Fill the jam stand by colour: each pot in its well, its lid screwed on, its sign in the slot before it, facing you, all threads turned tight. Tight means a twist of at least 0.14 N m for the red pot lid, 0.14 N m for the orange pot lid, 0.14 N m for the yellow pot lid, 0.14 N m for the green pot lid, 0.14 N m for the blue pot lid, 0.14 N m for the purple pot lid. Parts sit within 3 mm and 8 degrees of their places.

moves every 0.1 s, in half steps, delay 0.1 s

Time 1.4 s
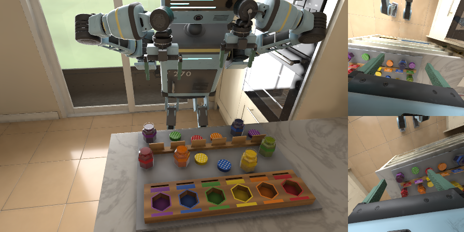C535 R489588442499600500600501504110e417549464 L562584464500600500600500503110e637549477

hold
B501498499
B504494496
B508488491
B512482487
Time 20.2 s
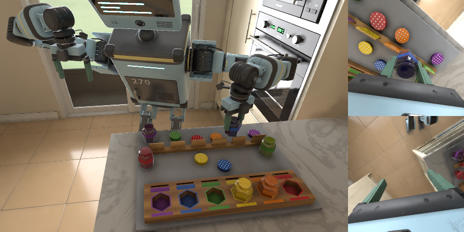C535 R404588440499600500598501482110e341554479 L551623405500600500590500544050e608579452

L429506391498518501500e432472396
L429506391498518501500e423480401
L431506390498516501500e420484412
L431506390498516501500e411486417
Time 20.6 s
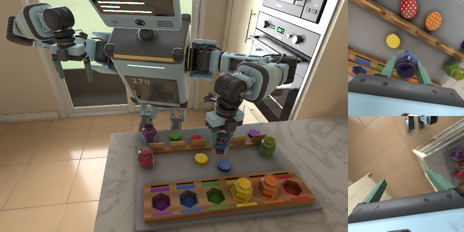C535 R404588440499600500598501482110e341554479 L535624382499600500595501532050e592575430

L431504390499518498500e404490424
L429504391497518499500e394500427
L431506394497516499500e387502435
L439508401498514501500e387504447
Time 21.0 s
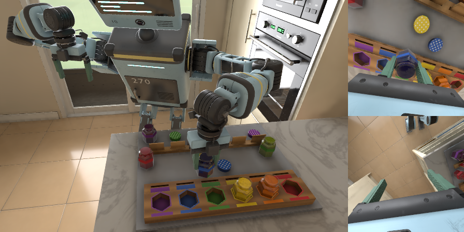C535 R404588440499600500598501482110e341554479 L519625358499600500598501520050e568574414

L456512426498512501500
L475520457
L492512477497504499500
hold
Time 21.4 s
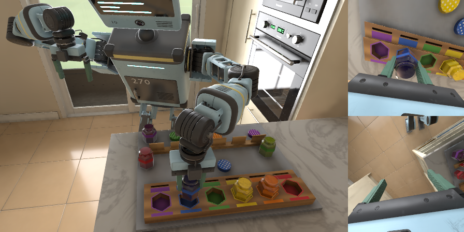C535 R404588440499600500598501482110e341554479 L510628345499600500599501513050e554576409

L502500499
hold
hold
hold
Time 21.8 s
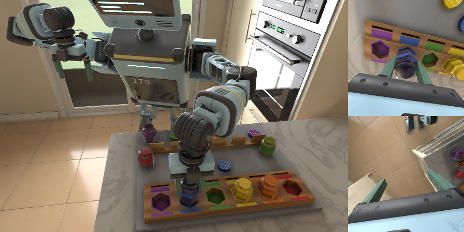C535 R404588440499600500598501482110e341554479 L510629344499600499599501512050e554576409

hold
L503496501
hold
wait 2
L500508500
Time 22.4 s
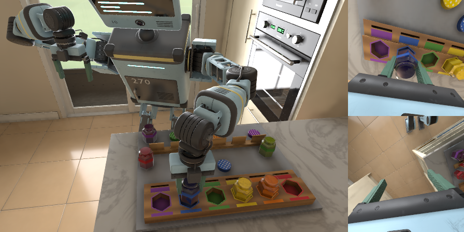C535 R404588440499600500598501482110e341554479 L510629344499600499599501512050e554576409

L500516500
L500520500
L500520500
L501524502
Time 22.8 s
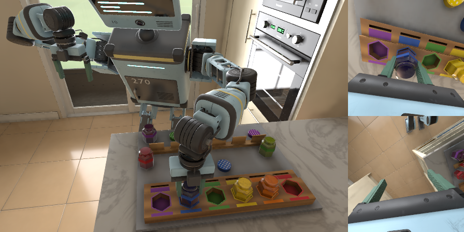C535 R404588440499600500598501482110e341554479 L510633344499600499599501512050e555578409

L501528502
L500516500
L500504500499500498500
hold
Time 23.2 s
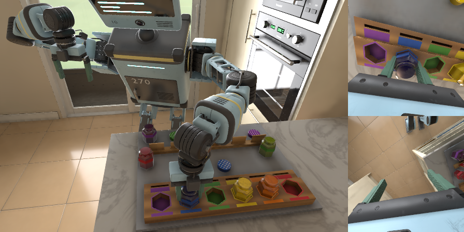C535 R404588440499600500598501482110e341554479 L510637344499600499599501512050e555580409

hold
L500500500500500500510
hold
hold
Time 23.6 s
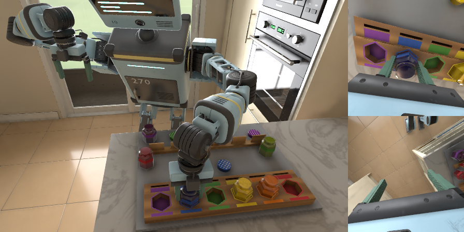C535 R404588440499600500598501482110e341554479 L510636344499600499599501512060e555580409

hold
L501490502
L501472502
L498442501
Re500500500 L497414502e493454504
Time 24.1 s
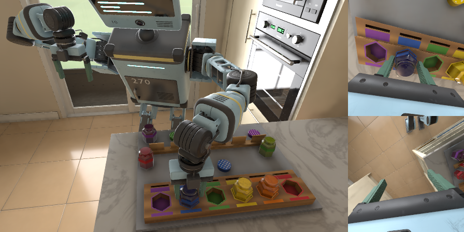C535 R404588440499600500598501482110e341554479 L510632345500600499599501512060e555577409

L480416521
L454446552500502500500
L431480574500506500503
L424502580500506500500
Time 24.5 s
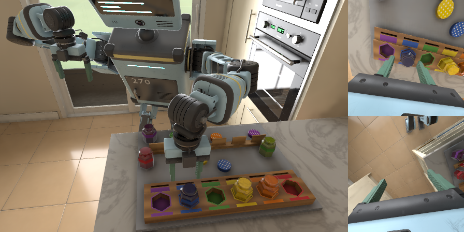C535 R404588440499600500598501482110e341554479 L503618352499600498599501511060e556570410

L421516584503506501505e496494500
L420520587503506501500
L423518583
L425518579500504500500
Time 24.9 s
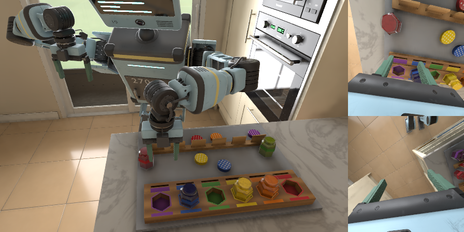C535 R404588440499600500598501482110e341554479 L486621371500600499600500506065e553569410

L437516568501506502500
L458514547e479498496
L477508525
L492502509
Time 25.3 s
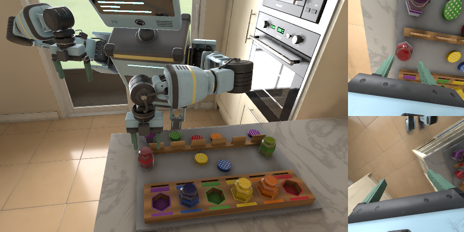C535 R404588440499600500598501482110e341554479 L475624384499600499600501504065e549569409

hold
hold
hold
L499522498500502500500
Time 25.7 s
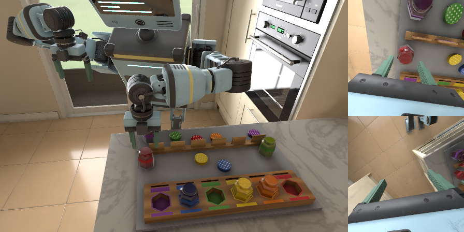C535 R404588440499600500598501482110e341554479 L474624384499600500600501504065e549569409

L499546498
L499560498
L502560499
L500542500500502500500
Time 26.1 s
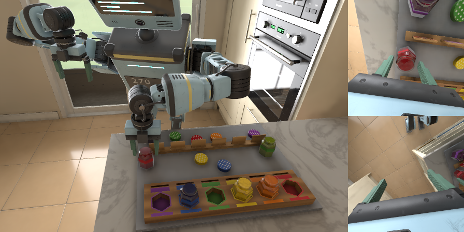C535 R404588440499600500598501482110e341554479 L474636384499600500600501503065e549576408

L500522500500502500478
hold
hold
hold
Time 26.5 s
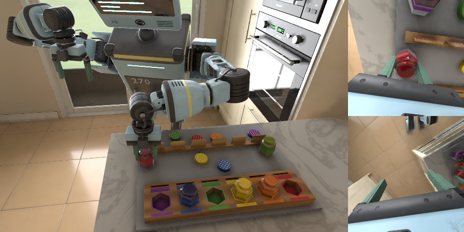C535 R404588440499600500598501482110e341554479 L474639384499600500600501502050e549577408

L502496499
L508478498e504482502
L520458495
L558452488500498500504
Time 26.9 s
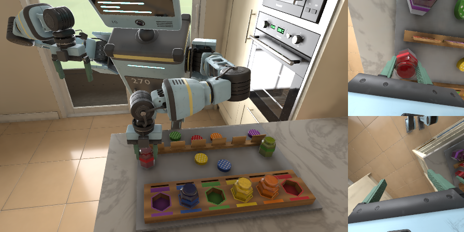C535 R404588440499600500598501482110e341554479 L476634384499600500600501502050e550574408

L596456478500496500500
L616462473e587488531
L620466473500498500500e585488537
L621466470500496500500e581490541
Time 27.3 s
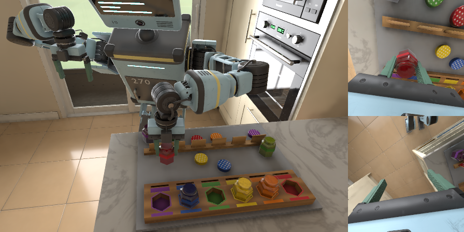C535 R404588440499600500598501482110e341554479 L499626378499600500600501504050e569572415

L621464470
L620468473501496497500
L620466473
L619466471500498500500
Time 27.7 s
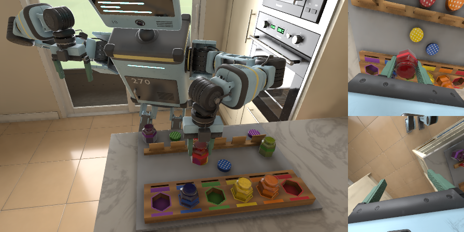C535 R404588440499600500598501482110e341554479 L526619371499600500600501507050e583572424

L621468470500496500500e545498539
L622474472e534494531
L624478471499498498500e530502529
L626488470499496498500e523508519
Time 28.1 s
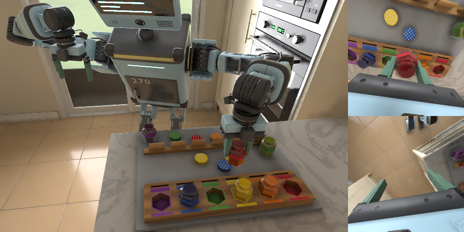C535 R404588440499600500598501482110e341554479 L553613364499600499600501509050e592572431

L623496469e516504516
L623504469500496500500e508506507
L619510471e504508502
L602542477499498498500e503512501
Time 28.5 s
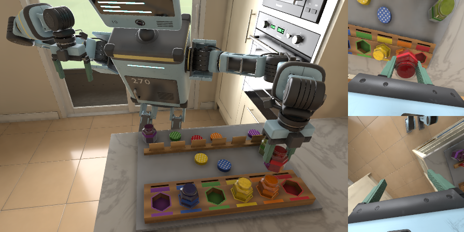C535 R404588440499600500598501482110e341554479 L580614358498600499599502511050e594574433

L579570481
L547572485499498498500
L521556493
L503528498
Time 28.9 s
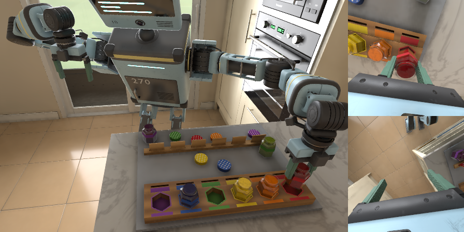C535 R404588440499600500598501482110e341554479 L592628354499600499599501513050e595578433

hold
hold
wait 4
L497498499
hold
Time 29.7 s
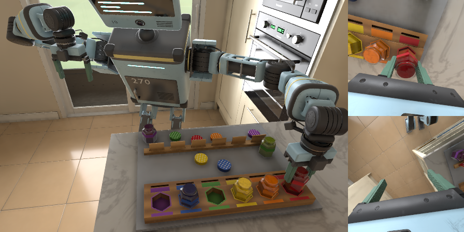C535 R404588440499600500598501482110e341554479 L592629355499600499599501513050e595579433

hold
hold
L500508500
L500516500
